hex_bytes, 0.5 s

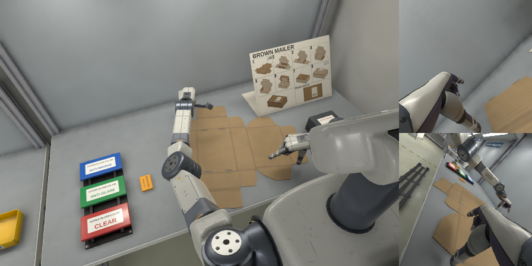R 293 816 593, -26 97 2, -96 -26 8, 72, tips 15 -12 123, 15 106 124, 6 43 75, -10 40 66, -21 39 59. L -78 802 952, 1 87 50, -2 50 -87, 72, tips 15 12 123, 15 -106 124, 6 -43 75, -10 -40 66, -21 -38 60. Base. Camera 868, -4 74 68, 100 5 0

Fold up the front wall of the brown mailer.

7FC7B28FE8117F67FC4178008008008008008008008008008008008008008008007FA87B8EA80C7FD7F3419800800800800800800800800800800800800800800800800800800
